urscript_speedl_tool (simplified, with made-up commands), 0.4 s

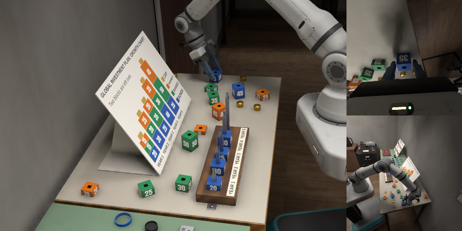R 90 832 1567, 43 87 -25, 51 0 86, 46. Base. Camera 861, -5 54 84, 100 8 0

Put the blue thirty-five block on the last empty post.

speedl(in_tool([0.002, 0.000, 0.001, 0.00, 0.00, 0.00]), a=5)
rq_move(253)
set_base([0.000, 0.000, 0.000])
